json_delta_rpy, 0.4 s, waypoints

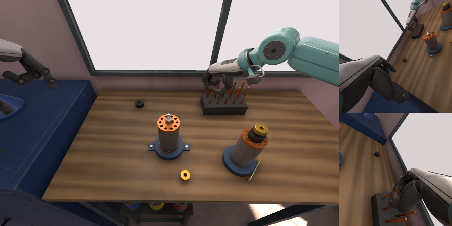R 607 -143 945, 6 6 -100, 67 74 8, 0, tips 17 36 107, 19 55 109, 6 44 74. L 419 288 1078, 0 0 -100, -87 50 0, 48, tips 15 -3 124, 15 -90 125, 6 -44 74. Base. Head 1 46. Camera 189 1 1268, 69 1 -72, 2 -100 0

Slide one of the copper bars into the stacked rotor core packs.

{"right": {"thumb": {"thumb_x": 0.9, "thumb_y": 3.8, "thumb_z": -2.7}, "index": {"index_x": 1.2, "index_y": -5.2, "index_z": -3.6}, "middle": {"middle_x": 0.0, "middle_y": 0.0, "middle_z": -3.0}}, "left": {"position": {"x": 0.0, "y": 0.2, "z": -0.3}, "thumb": {"thumb_x": 0.2, "thumb_y": 0.7, "thumb_z": 0.0}, "index": {"index_x": 0.0, "index_y": -0.2, "index_z": 0.0}, "middle": {"middle_x": -0.2, "middle_y": -0.2, "middle_z": -0.7}}, "base": {"forward": -0.2, "left": 0.0, "turn_left": 0.0}}
